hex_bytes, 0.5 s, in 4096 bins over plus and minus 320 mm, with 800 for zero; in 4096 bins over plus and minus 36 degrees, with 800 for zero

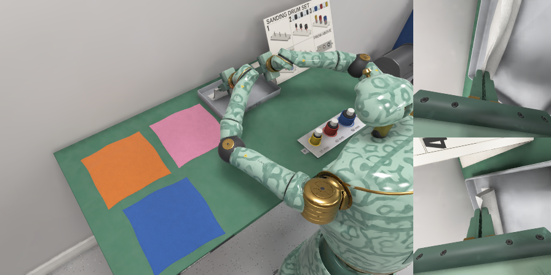R 224 874 1133, -40 72 56, 41 69 -59, 3. L 66 874 1024, -39 73 56, 42 69 -59, 3. Base. Camera 958, 0 76 65, 100 0 0

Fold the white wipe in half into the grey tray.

8018DF80279C7F9808F447FF8E380579C7FB807F45800800800
